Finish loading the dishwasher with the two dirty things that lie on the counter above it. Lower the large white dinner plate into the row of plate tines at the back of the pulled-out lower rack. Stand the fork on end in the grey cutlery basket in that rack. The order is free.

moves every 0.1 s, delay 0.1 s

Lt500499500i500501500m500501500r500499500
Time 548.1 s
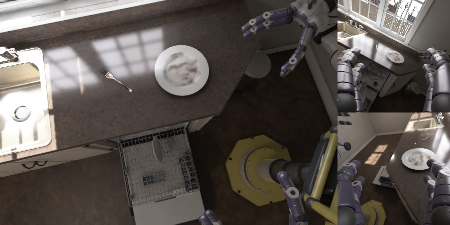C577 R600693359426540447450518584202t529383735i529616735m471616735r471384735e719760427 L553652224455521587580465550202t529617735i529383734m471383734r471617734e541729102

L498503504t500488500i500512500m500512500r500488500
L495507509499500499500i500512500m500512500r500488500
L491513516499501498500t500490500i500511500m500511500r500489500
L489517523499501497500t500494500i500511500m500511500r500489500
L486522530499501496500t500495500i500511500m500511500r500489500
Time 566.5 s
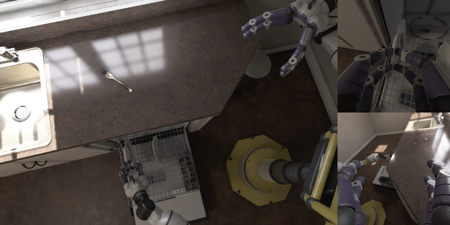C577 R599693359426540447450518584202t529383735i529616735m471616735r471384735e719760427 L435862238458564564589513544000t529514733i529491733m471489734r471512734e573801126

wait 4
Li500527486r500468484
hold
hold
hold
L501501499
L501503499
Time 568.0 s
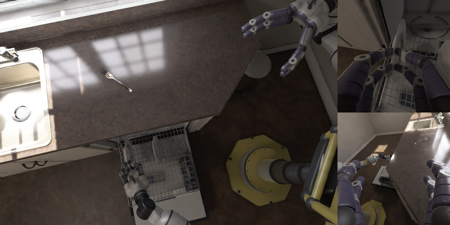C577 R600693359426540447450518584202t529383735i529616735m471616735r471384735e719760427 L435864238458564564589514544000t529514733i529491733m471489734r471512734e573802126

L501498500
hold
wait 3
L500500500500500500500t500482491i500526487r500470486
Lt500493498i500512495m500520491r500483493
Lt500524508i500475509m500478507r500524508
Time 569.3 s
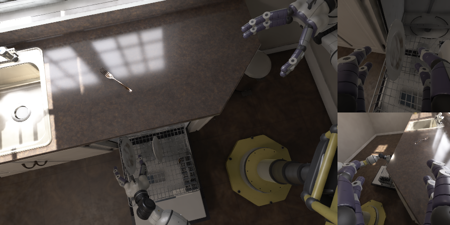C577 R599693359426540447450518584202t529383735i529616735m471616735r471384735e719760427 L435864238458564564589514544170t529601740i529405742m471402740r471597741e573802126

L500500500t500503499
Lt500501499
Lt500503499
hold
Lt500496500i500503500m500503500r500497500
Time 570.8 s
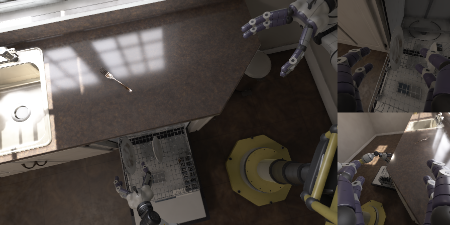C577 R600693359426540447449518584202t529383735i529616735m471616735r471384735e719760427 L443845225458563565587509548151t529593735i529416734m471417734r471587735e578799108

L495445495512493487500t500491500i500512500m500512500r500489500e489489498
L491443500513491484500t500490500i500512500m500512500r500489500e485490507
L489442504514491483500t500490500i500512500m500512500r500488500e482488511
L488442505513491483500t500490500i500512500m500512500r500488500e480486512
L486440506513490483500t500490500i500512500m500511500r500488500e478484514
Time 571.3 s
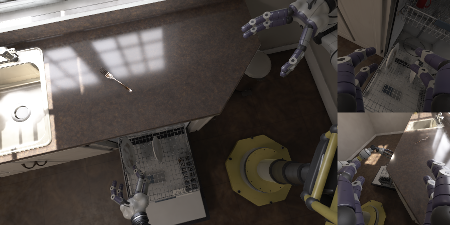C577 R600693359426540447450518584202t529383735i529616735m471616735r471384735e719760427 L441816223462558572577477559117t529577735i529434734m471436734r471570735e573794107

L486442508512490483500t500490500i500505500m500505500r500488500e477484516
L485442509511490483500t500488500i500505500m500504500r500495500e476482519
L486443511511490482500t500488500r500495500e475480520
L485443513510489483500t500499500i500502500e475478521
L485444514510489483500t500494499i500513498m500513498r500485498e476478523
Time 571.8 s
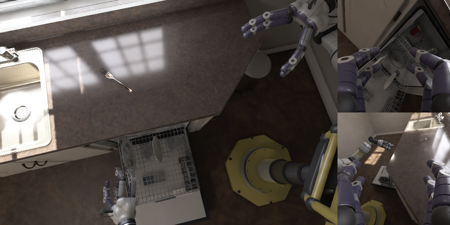C577 R600693359426540447450518584202t529383735i529616735m471616735r471384735e719760427 L434784227466553578550440563088t529559735i529446734m471446734r471556735e560784116

L485445517510488483500t500499500i500501500m500501500r500499500e476477525
L485446519509488482500t500489499i500511498m500511498r500489498e477475527
L485449521509487482500t500497501i500495501m500494501r500506501e478474528
L486450524509487483500i500495501e480475529
L487455527508486483500r500507501e482476530
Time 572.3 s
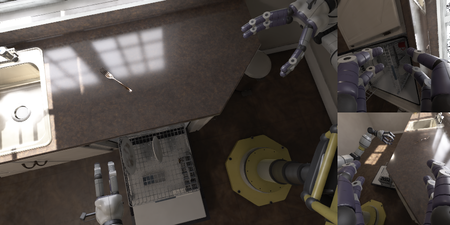C577 R600693359426540447450518584202t529383735i529616735m471616735r471384735e719760427 L425752238467551580506417555074t529552735i529452734m471452734r471548734e545767134

L487458529508485483500e484477532
L488461532508485484500
L489463534509485484500
L490468537509484484500
L491472538508484485500
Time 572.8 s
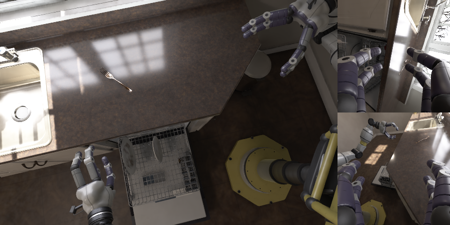C577 R600693359426540447450518584202t529383735i529616735m471616735r471384735e719760427 L418731253464550579468414540080t529553735i529447735m471447734r471553735e538756148

L492477540508484486500e497487537
L493480543509483486500e499489539
L495484546509482486500e501491539
L496487547509482486500e503491540
L498491549509482486500e505492541
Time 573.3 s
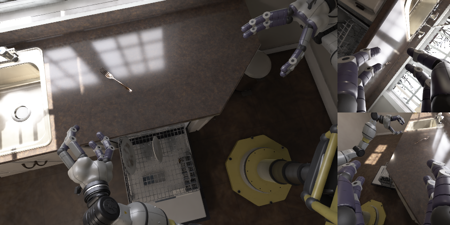C577 R599693359426540447450518584202t529383735i529616735m471616735r471384735e719760427 L414719275457550575434426512080t529553735i529447735m471447734r471553735e535745169

L499495551509482487500e507493542
L500499552510482488500
L501502554510481488500
L503506555510481489500e506492528
L505508557510482490500e503487518
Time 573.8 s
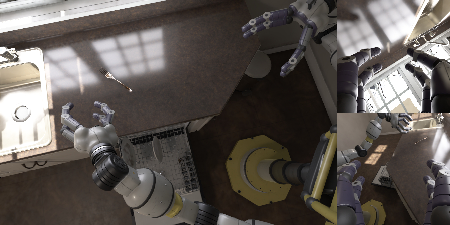C577 R599693359426541447450518584202t529383735i529616735m471616735r471384735e719760427 L413716302448551569418449475080t529553735i529447735m471447734r471553735e539739192

L505512556511482490500e501482516
L506515558512482489500e502477518
L508517557512483490500e504475523
L508519555511484491500e510475529
L508516548510487493500e511475531
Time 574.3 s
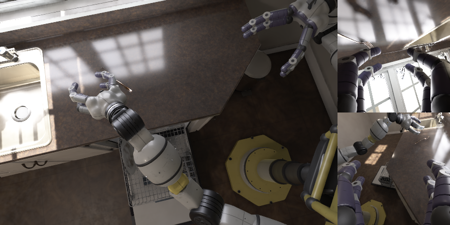C577 R600693359426540447450518584202t529383735i529616735m471616735r471384735e719760427 L415722333436551558425475439080t529553735i529447735m471447734r471553735e541726204

L507516540508489494500e513476530
L505513530506492495500e513478526
L504511523504494497500e512482521
L502506512502497499500
hold
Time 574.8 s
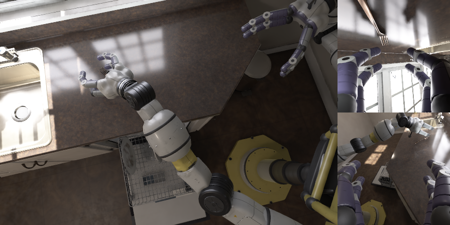C577 R599693360426540447450518584202t529383735i529616735m471616735r471384735e719760427 L417728352430550551438493422080t529553735i529447735m471447734r471553735e548713220

hold
hold
hold
hold
L500501500
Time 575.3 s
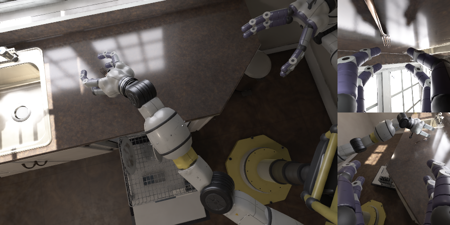C577 R600693359426540447450518584202t529383735i529616735m471616735r471384735e719760427 L418729353430550551438494422080t529553735i529447735m471447734r471553735e549712221

L500502501
hold
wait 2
L500501500
L500503500
L501505500e497500497
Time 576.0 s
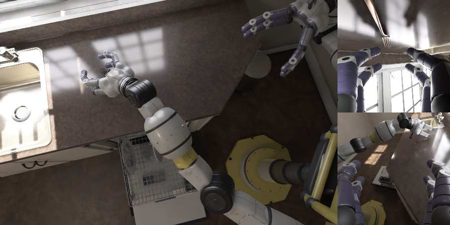C577 R600693359426540447450518584202t529383735i529616735m471616735r471384735e719760427 L418729354430550551438493422080t529553735i529447735m471447734r471553735e549712221

L501506500e496498493
L500505499501500499500e497500495
L501505500
L502507501
L501506501
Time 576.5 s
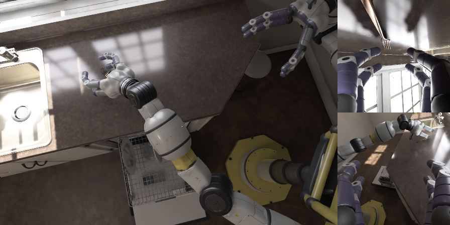C577 R600693359426540447450518584202t529383735i529616735m471616735r471384735e719760427 L418733354430550551438495422080t529553735i529447735m471447734r471553735e548714219

L500505500
L500505500
L500506500
L500505500
L500505499
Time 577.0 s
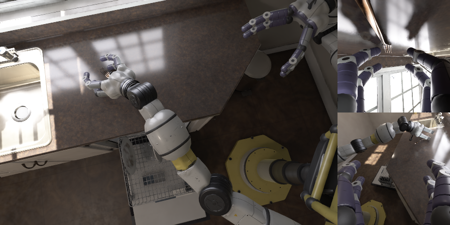C577 R600693359426540447450518584202t529383735i529616735m471616735r471384735e719760427 L418736354431550552438495422080t529553735i529447735m471447734r471553735e548715219

L500506499
L500500500
hold
hold
hold
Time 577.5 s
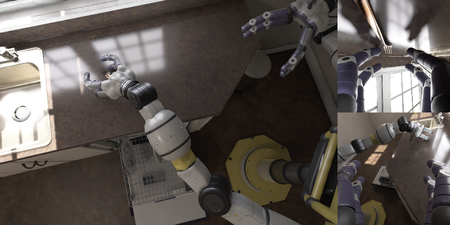C577 R599693359426540447450518584202t529383735i529616735m471616735r471384735e719760427 L418736354431550552438495422080t529553735i529448735m471447734r471553735e547715218

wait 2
L490500485500502500500
L481500469499505499500
L476501456498509497500
L480501454496513495500
L488501451495516495500
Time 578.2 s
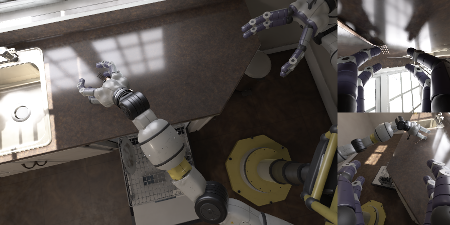C577 R599693359425540447449518584202t529383735i529616735m471616735r471384735e719760427 L413736343435552555433494426081t529553735i529447735m471447734r471553735e543716209

L496501450495516495500
L504502450495516495500i500501500
L513502456495516495500
L521502461495516497500i500501500
L527502466495516498500
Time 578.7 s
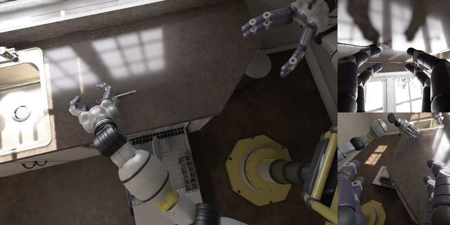C577 R600693359425540447450518584202t529383735i529616735m471616735r471384735e719760427 L413736319456562565415495448080t529553735i529447735m471447734r471553735e534718188

L532502474497515498500
L534502481499515498500
L532503487499514498500i500498500
L527502492499512498500
L517502498
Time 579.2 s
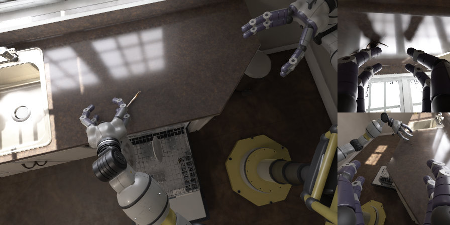C577 R600693359425540447449518584202t529383735i529616735m471616735r471384735e719760427 L431736306473565572405493471078t529553735i529449734m471447734r471553735e531726169

L506502500i500496501
hold
Li500496501
L502502500500501500500i500496501
L509502497i500495501
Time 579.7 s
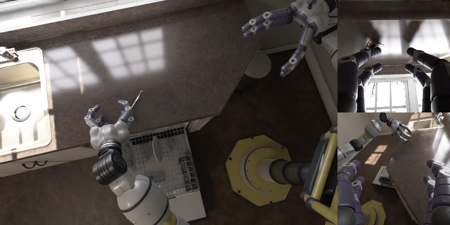C577 R600693359426540447450518584202t529383735i529616735m471616735r471384735e719760427 L435736305479565573403495476079t529553735i529449734m471447734r471553735e531727168

L517502494e500513486
L523501492e501516482
L526502494
L524502495
L520501496
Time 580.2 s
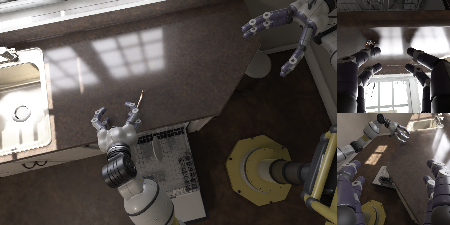C577 R600693359426540447449518584202t529383735i529616735m471616735r471384735e719760427 L444736302478565573403494476081t529553735i529446735m471447734r471553735e531733160

L511496498
L504490500499503499500
L505487501499507499500i500501500
L511489501499511498500i500502499
L517494500499515498500i500503499
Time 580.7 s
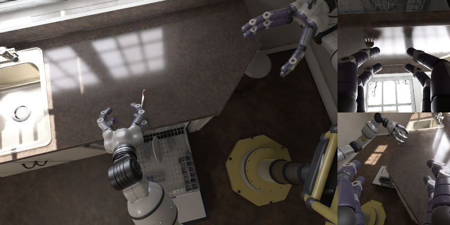C577 R600693359426540447450518584202t529383735i529616735m471616735r471384735e719760427 L450733301481565573402495480083t529553735i529444735m471447734r471553735e531732158

L520499499499517497500
L522500499499518497500
L522499500499518498500
L520499501499516498500
L515500500499513498500
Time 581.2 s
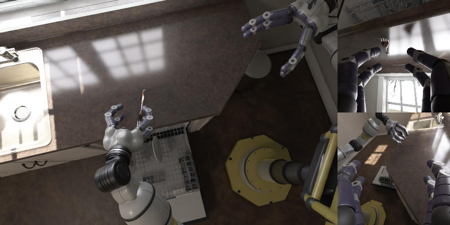C577 R599693359426540447450518584202t529383735i529616735m471616735r471384735e719760427 L462731301507566575401498511080t529553735i529447734m471447734r471553735e531728163

L508501500
L502500500499502499500
hold
L500500501499500500500
Lt500494495i500506498m500506497r500494496
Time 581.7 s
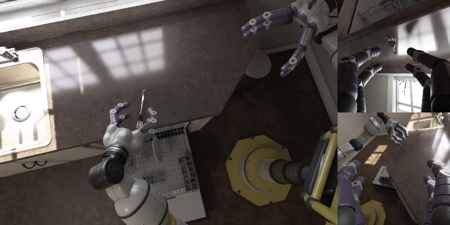C577 R600693359426540447450518584202t529383735i529616735m471616735r471384735e719760427 L467731301517567573403500523080t529553735i529447734m471447734r471553735e531725168

L501502500500499500500t500488485i500512486m500512485r500488484
L502505500500498500500t500489484i500512483m500512483r500488482
L502506501500497500500t500489482i500511481m500511481r500489482
L502505501t500491489i500510489m500510489r500490490
L502504501500498500500i500510494m500509494r500491495
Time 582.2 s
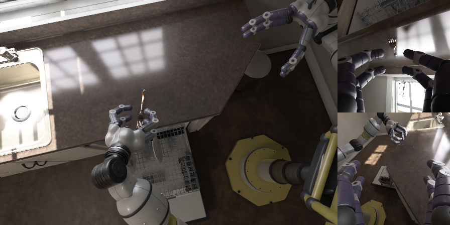C577 R599693359426540447450518584202t529383735i529616735m471616735r471384735e719760427 L467732301515567573402500520050t529538716i529462716m471462716r471537715e531727166

L501505501500498500500t500497499i500503499m500504499r500496499
L502505501500498500500t500498500i500503500m500503500r500497500
L502505501500498500500t500496500
L502505501t500503502i500507498m500506498r500494498
L502505501500499500500t500498500i500501500m500501500r500499500
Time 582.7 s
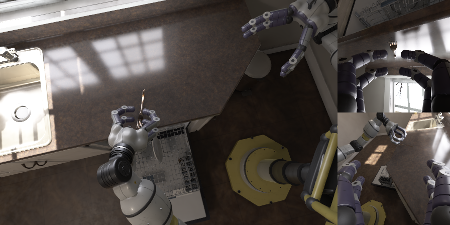C577 R600693359426540447450518584202t529383735i529616735m471616735r471384735e719760427 L468735302512567573401500516034t529530711i529471711m471471710r471529711e531730164

L501505500500499500500
L500505500
L499505500i500499500
L500506500
L500505499
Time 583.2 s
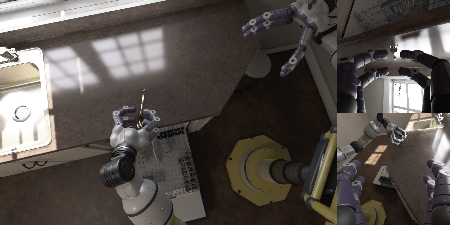C577 R600693359426540447450518584202t529383735i529616735m471616735r471384735e719760427 L468738302511567573401500515030t529528711i529472711m471472710r471527711e532732163

L500505499
L500505500
L500505500
L500505500
L500505500
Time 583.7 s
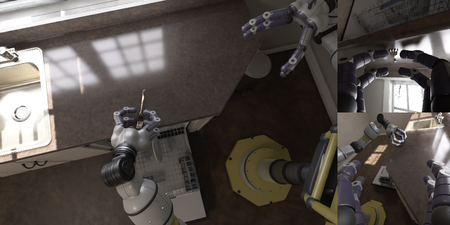C577 R600693359426540447450518584202t529383735i529616735m471616735r471384735e719760427 L469741302511567573401500515030t529528711i529472711m471472710r471527711e532734162

L500500500
hold
hold
hold
hold
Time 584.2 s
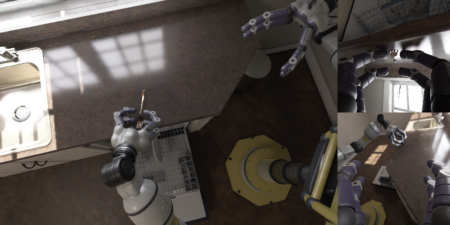C577 R600693359426540447450518584202t529383735i529616735m471616735r471384735e719760427 L469741302511567573401500515030t529528711i529472710m471472710r471527711e532734162

hold
Lt500499500i500501500m500501500r500499500
Lt500495500i500505500m500505500r500495500
hold
Lt500496500i500505500m500505500r500495500
Lt500497500i500505500m500505500r500495500
Lt500497500i500505500m500505500r500495500
Lt500497500i500505500m500505500r500495500
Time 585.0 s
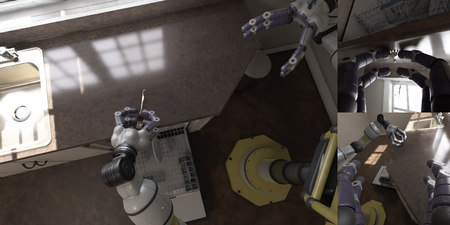C577 R600693359426540447450518584202t529383735i529616735m471616735r471384735e719760427 L469741302511567573401500515018t529522711i529479710m471479710r471521711e532734162

Lt500501500i500499500m500505500r500495500
Li500500499m500505500r500495500
Lm500505500r500495500
Lm500505500r500495500
Lm500505500r500495500
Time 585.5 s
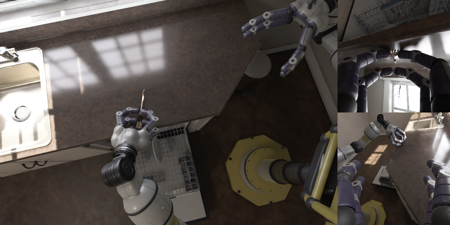C577 R600693359426540447450518584202t529383735i529616735m471616735r471384735e719760427 L469741302511567573401500515017t529522711i529480710m471486710r471514711e532734162

Lt500495498i500505498m500504497r500495497
Lt500489495i500514493m500512492r500487492
Lt500485493i500520490m500518489r500482488
Lt500488494i500517492m500514492r500486492
Lt500487493i500518491m500514492r500486492
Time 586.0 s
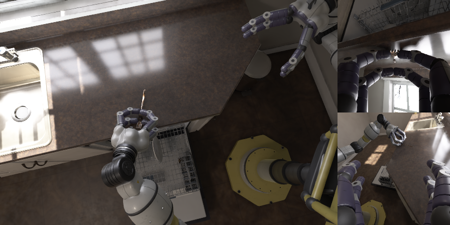C577 R600693359426540447450518584202t529383735i529616735m471616735r471384735e719760427 L469741302511567573401500515015t529521711i529480710m471490709r471510709e532734162

Li500519490m500514492
Lm500515492r500485492
Lt500486492i500520489m500515491r500484491
L500498500m500516491
L500494499i500521489r500484490
L501489495501501501500m500517490r500483490
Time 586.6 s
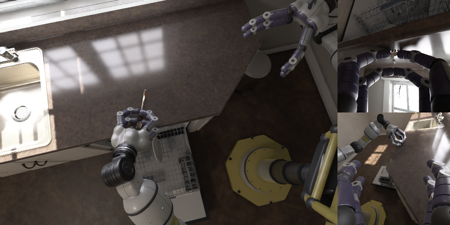C577 R600693359426540447450518584202t529383735i529616735m471616735r471384735e719760427 L469741302511568573401500515015t529521712i529480711m471490709r471509709e532734162

L503485489501502503500t501485491i500522488
L507483481502505505500
L511482474503508507500m500518489r500482489
L515485465504510510500t500484490i500524487m500519489r500481488
L520488459506513513500t500483489i500524486m500520488r500480488
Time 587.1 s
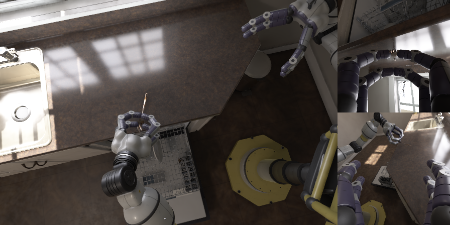C577 R600693359426540447449518584202t529383735i529616735m471616735r471384735e719760427 L472732292510566574403490523015t530521712i529480711m471490709r471509709e532735150

L524493454506515516500
L526498454506516516500
L528505455505516517500
L530511456504516518500e518524451
L530517459504515518500e520524454
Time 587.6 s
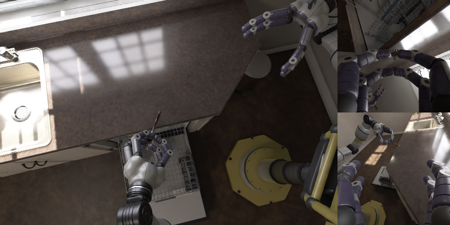C577 R600693360425540447449519584202t529383735i529616735m471616735r471384735e719760427 L484730270508562578418459541015t530521712i529480711m471490709r471509709e537743126

L530522462503515518500
L531528464502515518500
L532532466501514519500
L531536468500513519500
L531539470499513519500
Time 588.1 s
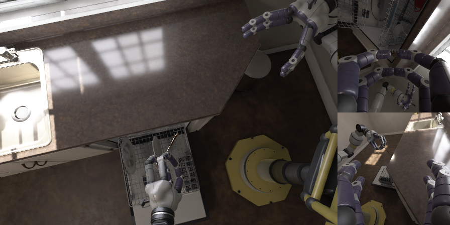C577 R600693359425540447449518584202t529383735i529616735m471616735r471384735e719760427 L501742250503560580452431554015t530521712i529480711m471490709r471509709e550755098

L531542472498513519500
L529543474498512519500
L527544476497511518500
L527545478497511517500
L525544480496511517500
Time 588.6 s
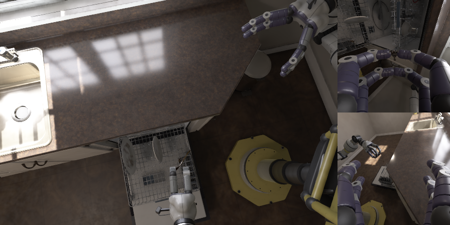C577 R600693359425540447449518584202t529383735i529616735m471616735r471384735e719760427 L517765235496562578494422562015t530521712i529480711m471490709r471509709e570757072

L526547479495511518500e530491469
L524546479495511517500e528487470
L525550479494512517500
L523550480494512518500
L523551480493512518500
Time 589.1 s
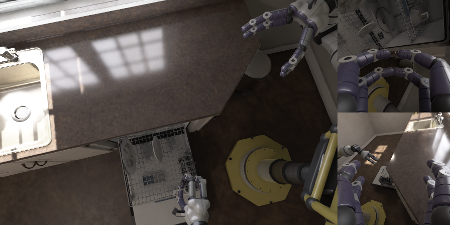C577 R600693359425540447450518584202t529383735i529616735m471616735r471384735e719760427 L530790224489566575534432565015t530521712i529480711m471490709r471509709e586751054

L522551479493513518500
L521551479492513518500
L519549478492513518500
L519548479492514517500
L517546479492514516500
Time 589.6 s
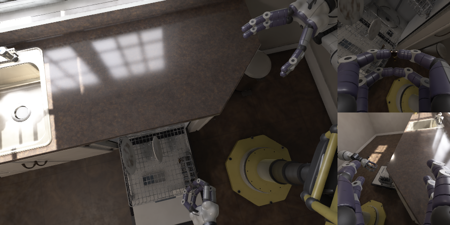C577 R600693359425540447450518584202t529383735i529616735m471616735r471384735e719760427 L541819213482569570570459558015t530521712i529480711m471490709r471509709e595740045

L515546478491514516500
L513540480491513515500
L511534483492511512500
L508526486494509509500
L506520488495507507500
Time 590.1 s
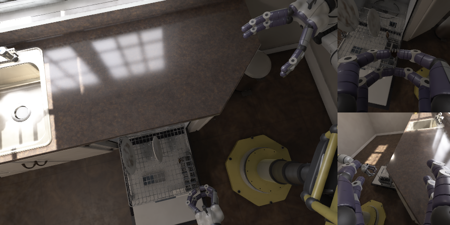C577 R600693359426540447450518584202t529383735i529616735m471616735r471384735e719760427 L549841202478573565591491541015t530521712i529480711m471490709r471509709e599738042

L504513492496505505500
L502507496
hold
hold
hold
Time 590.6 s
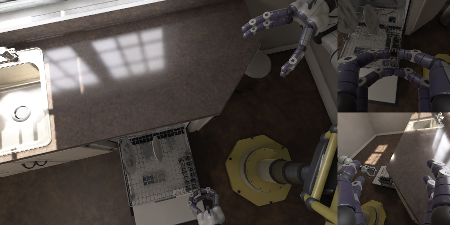C577 R600693359426540447450518584202t529383735i529616735m471616735r471384735e719760427 L550848198477574563594500534015t530521712i529480711m471490709r471509709e600738042

hold
Li501524486
Li501524486
L500499500i501524486
Li501524486
Li501524486
Li501524486
